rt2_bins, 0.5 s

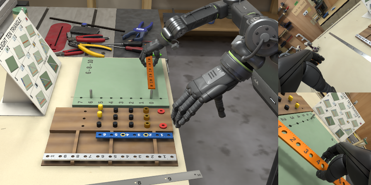R 404 -452 96, 1 -10 -99, 99 -15 2, 23, tips 13 21 104, 20 57 105, 5 57 105, -8 35 47, -18 35 43. L 471 318 394, 0 0 -100, -100 0 0, 81, tips 13 10 103, 18 -89 104, 3 -90 105, -11 -90 102, -24 -88 86. Base. Camera 710 879 829, -16 -82 -54, -98 17 3

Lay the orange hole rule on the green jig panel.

0 128 128 114 126 129 128 229 128 128 128 128 128 128 129 127 127 128 128 128 128 128 128 128 128 128 128 128 128 0 128 128 128 128 128 128 128 128 128 128 128 128 128 128 128 128 128 128
